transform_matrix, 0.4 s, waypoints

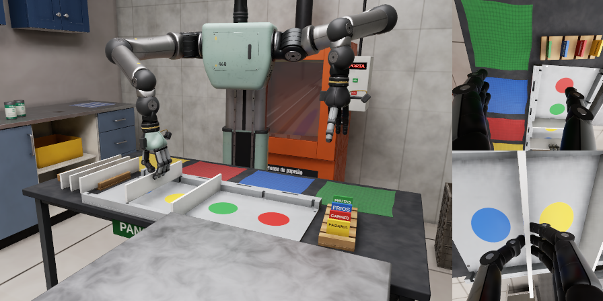R 562 -167 81, 1 10 -99, 18 98 10, 1, tips 0 -11 144, 23 9 146, 0 9 146, -23 8 146. L 466 409 238, 1 -1 -100, 98 -20 1, 126, tips 0 76 145, 23 -74 147, 0 -74 147, -23 -74 147. Base. Camera 1622 367 460, -94 -25 -25, -26 96 1
right matrix: -0.983 0.181 0.008 0.562 0.181 0.978 0.100 -0.167 0.010 0.100 -0.995 0.081; gripper: 0.001; thumb: 0.000 -0.011 0.144; index: 0.023 0.009 0.146; middle: 0.000 0.009 0.146; ring: -0.023 0.008 0.146
left matrix: 0.204 0.979 0.006 0.466 0.979 -0.204 -0.007 0.409 -0.006 0.007 -1.000 0.238; gripper: 0.126; thumb: 0.000 0.076 0.145; index: 0.023 -0.074 0.147; middle: 0.000 -0.074 0.147; ring: -0.023 -0.074 0.147
base: 0.000 0.000 0.000

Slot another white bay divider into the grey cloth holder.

right matrix: -0.983 0.181 0.009 0.563 0.181 0.978 0.101 -0.167 0.009 0.101 -0.995 0.075; gripper: 0.000; thumb: 0.000 0.019 0.127; index: 0.023 -0.008 0.138; middle: 0.000 -0.011 0.136; ring: -0.023 -0.011 0.136
left matrix: 0.204 0.979 0.006 0.466 0.979 -0.204 -0.006 0.409 -0.005 0.007 -1.000 0.238
